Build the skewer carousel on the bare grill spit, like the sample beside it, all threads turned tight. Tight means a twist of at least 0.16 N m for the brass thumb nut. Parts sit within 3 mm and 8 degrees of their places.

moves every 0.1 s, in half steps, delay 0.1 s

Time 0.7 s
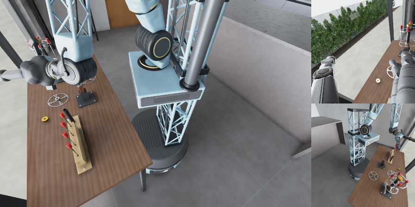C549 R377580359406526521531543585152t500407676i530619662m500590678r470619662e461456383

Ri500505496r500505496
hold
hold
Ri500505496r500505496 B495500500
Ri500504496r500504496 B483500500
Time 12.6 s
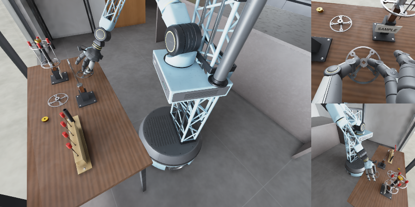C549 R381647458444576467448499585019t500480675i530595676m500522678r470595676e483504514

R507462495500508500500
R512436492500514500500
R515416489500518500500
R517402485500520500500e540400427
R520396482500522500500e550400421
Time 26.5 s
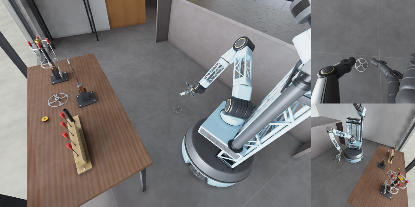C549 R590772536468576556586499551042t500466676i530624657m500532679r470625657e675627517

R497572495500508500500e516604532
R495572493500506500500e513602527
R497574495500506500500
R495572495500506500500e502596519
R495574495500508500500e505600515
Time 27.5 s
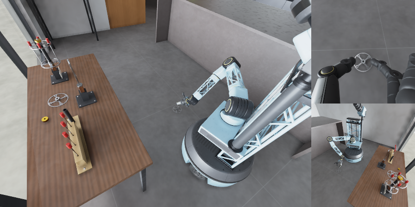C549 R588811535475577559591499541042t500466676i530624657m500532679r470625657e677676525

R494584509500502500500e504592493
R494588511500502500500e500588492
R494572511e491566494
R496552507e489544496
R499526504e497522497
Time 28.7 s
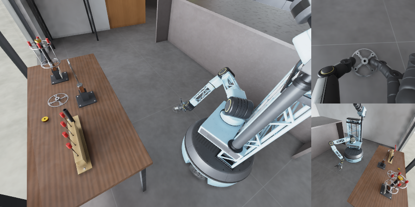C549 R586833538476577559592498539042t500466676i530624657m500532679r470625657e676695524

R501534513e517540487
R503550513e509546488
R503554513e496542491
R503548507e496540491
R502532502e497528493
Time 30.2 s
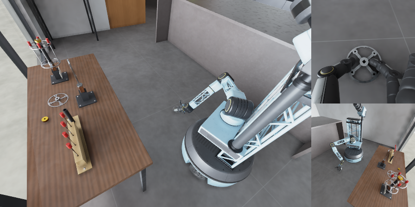C549 R587845541475576560592500539037t500467675i530624657m500527678r470625657e678707520

Rt500504500m500496500
Rm500501500
hold
Rt500504500m500502500
hold
Rt500505500
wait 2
Rt500505500
hold
Rt500506500
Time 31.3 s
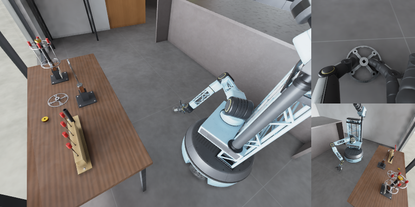C549 R586845541474576559592501539034t500469677i530624657m500527678r470625657e679707520

hold
hold
Rt500507499
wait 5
Rt500502499
Rt500509497i500498502m500490497r500498501
Rt500515495i500493506m500481493r500495505
Rt500521493m500475490r500493506
Rt500519494i500492506m500482493r500492506
Rt500519494i500492506
Ri500492506r500492506
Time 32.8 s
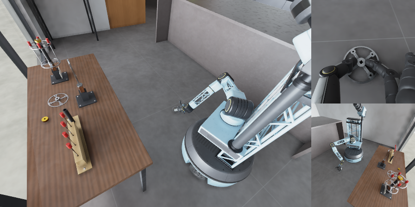C549 R586845541475576560592500539020t500471675i530616664m500515674r470621660e678707521

R503500503i500492505m500485494r500492506
R503488503i500492505
R502470502i500493504m500483493r500492506
R500452502t500516495i500492504m500481492r500492505
R500446500t500510497i500493504m500487496r500492505
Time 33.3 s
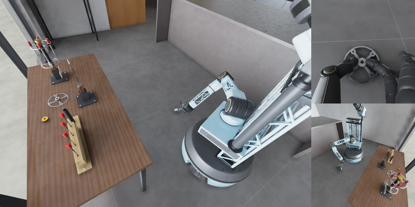C549 R587841541476577560592498539020t500474675i530604672m500518675r470613666e678702522

R498452498t500508498i500494503m500490497r500492505
R500466500t500510497i500495502m500487495r500492505
Rt500512496i500497501m500484493r500492505
R500496500t500514495i500497501m500481492r500491504
Rt500515495m500479491r500493503
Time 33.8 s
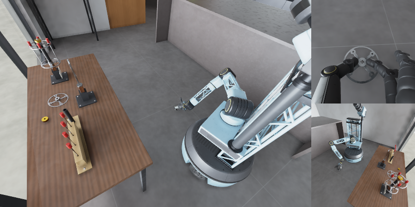C549 R587833541476577560592499539021t500474675i530596676m500518676r470602673e679696523

Rr500495502
R500496500t500516495m500478491
R500478500
R500454498
R502430500
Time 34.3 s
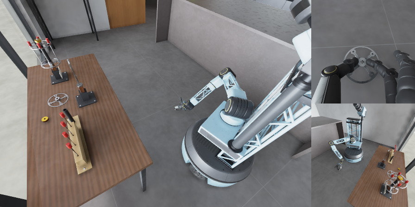C549 R587830541476577560592499539020t500475675i530594676m500518676r470595676e679693524

R500416500
R500402500500500498500e509418504
R500394498
R502386498
R502386500502502500500e510398494
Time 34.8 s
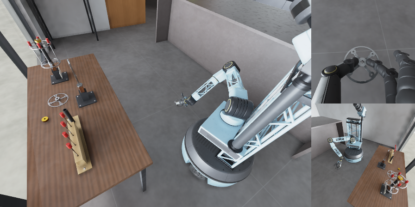C549 R587810540477577560592498539020t500475675i530594676m500518676r470595676e681676524

R500386500e508398490
R500388500500502498500e507398485
R500386498
R500386498
R500386498
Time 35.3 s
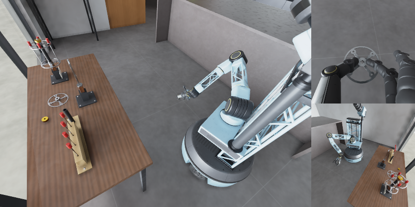C549 R587778540478576561593497538020t500475675i530594676m500518676r470595676e683643520

R500386500502500498500e502386462
R500386500m500477490e502386453
R502386500500502498500e502382445
R502386498
R500388500
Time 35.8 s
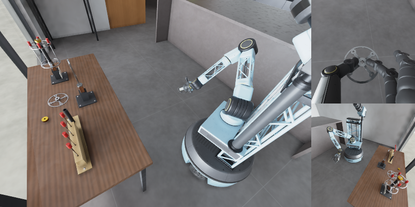C549 R588752539479576561593496537020t500475675i530594676m500518676r470595676e684619511

R500388500e497386420
R500390500502500498500e500392416
R502390498e520416418
R500388498e521420412
R502388500500502500500e509414402
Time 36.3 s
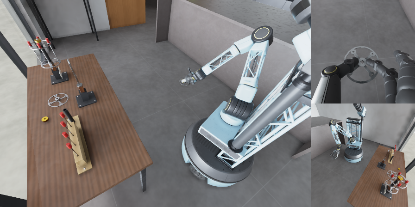C549 R588721538480576562593494537020t500475675i530594676m500518676r470595676e686588486

R500388500e489404389
R502392500e482408382
R502392500e477414377
R502400500500500498500e476428384
R500410498e479444397
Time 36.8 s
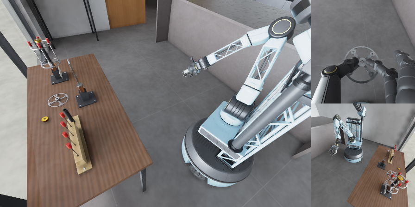C549 R588693538481576562593494536020t500475675i530594676m500518676r470595676e682565457

R500426500
R500440500502500500500
R502460500
R500482500
hold
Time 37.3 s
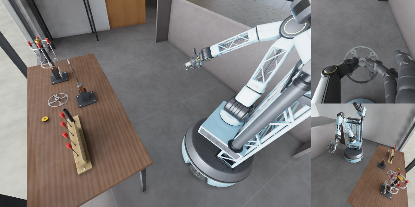C549 R588678537482576563593493536020t500475675i530594676m500518676r470595676e681559443

hold
hold
hold
R500494500
R500488500e500490498
R500480498t500515495m500476489e500480500
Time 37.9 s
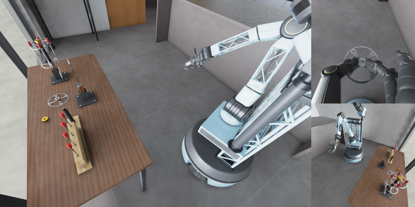C549 R588678538482576563593493536020t500475675i530594676m500518676r470595676e681559443

R500474500e500472502
R500468500e500468500
R500462500e500462500
R500456498e500456498
R502450500e503454497
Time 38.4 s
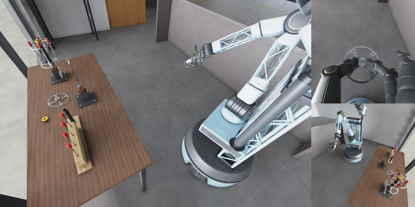C549 R588671538482576563593493536020t500475676i530594676m500518676r470595676e681552443

R500444500e504454493
R500446500e503454495
R498452500e500454500
R500456500e500454500
R500456500e500456500
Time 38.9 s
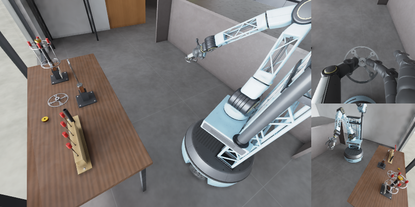C549 R588657538482576563593493536020t500475676i530594676m500518676r470595676e681539442

R500454500e500456498
R500456500e500456500
R500456500e500456500
R500458500e500456500
R500454500e500456498
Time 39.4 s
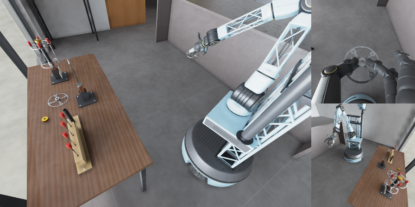C549 R588646538482576563593493536020t500475676i530594676m500518676r470595676e681528442

R500456498e500456500
R500456500e500456500
R500458500e500456502
R500454500e500454500
R500454498e500454500
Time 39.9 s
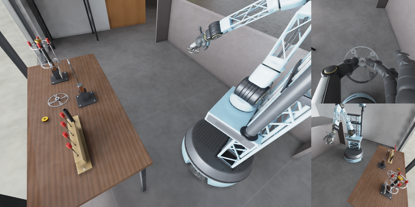C549 R588635538482576563593493536020t500475676i530594676m500518676r470595676e681516442

R500452500e500454498
R500454500e500456500
R500456500e500456500
R500458500e500456500
R500456500e500456500
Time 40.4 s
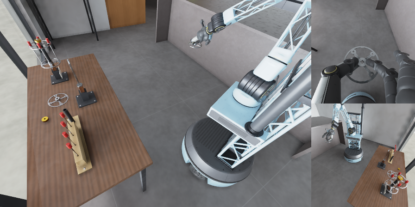C549 R588623537482576563593493536020t500475676i530594676m500518676r470595676e681505442

R500454500e500456498
R500454500e500456498
R500456500e500456500
R500456500e500456500
R500458500e500456500
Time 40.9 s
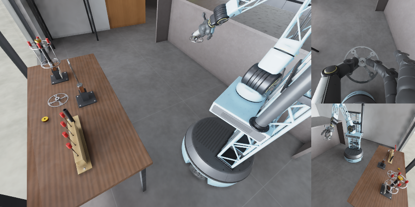C549 R588612538482576563593493536020t500475676i530594676m500518676r470595676e681494442

R500456498e500456500
R500454498e500454500
R500454500e500454500
R500454500e500456500
R500456500e500456500
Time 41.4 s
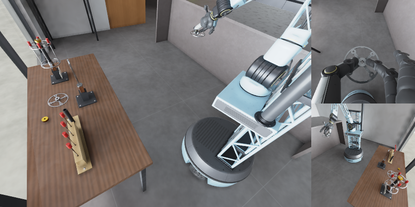C549 R588601537482576563593493536020t500475676i530594676m500518676r470595676e681482442

R500454500e500456500
R500456500e500456500
R500456500e500456500
R500454500e500456500
R500454500e500456500
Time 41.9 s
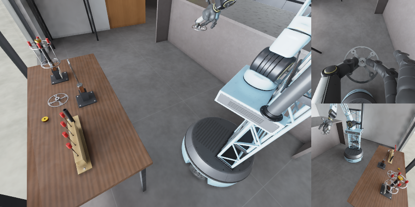C549 R588590538482576563593493536020t500475676i530594676m500518676r470595676e681471442

R500456500e500456500
R500462498e497456503
R500468500e496456507
R500474500e497466505
R500482500e500480502
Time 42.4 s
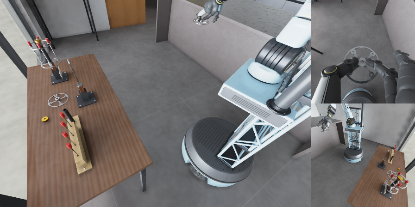C549 R588580538482576563593493536020t500475676i530594676m500518676r470595676e681461443

R500490498e500492500
Re500496498
hold
hold
B501500501
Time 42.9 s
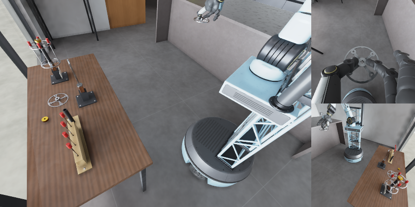C549 R588579537482576563593493536020t500475676i530594676m500518676r470595676e681459443

B505500506
B511500515
Rt500514495m500475488 B518500525
B524501535
R498498500 B530501544
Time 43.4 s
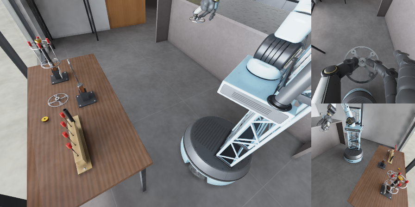C549 R578578538479576562591493540020t500475676i530594676m500518676r470595676e676460447

R496498499 B536502551
B542502557
B547503564
R498500500 B551503569
B554504575
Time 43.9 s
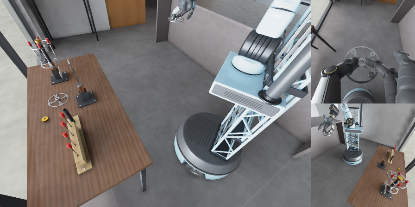C549 R535578532467576556582493557020t500475676i530594676m500518676r470595676e651459461

B556504578
R498498498 B558504581
B559504581
B560505582
B559505582
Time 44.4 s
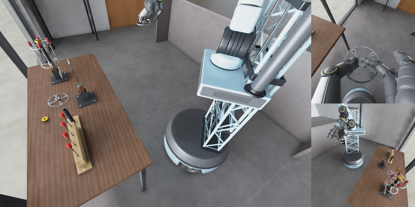C549 R472578506451576543560493580020t500475676i530594676m500518676r470595676e601459475

B557504578
B555504574
B552504572
B549504568
B544503560
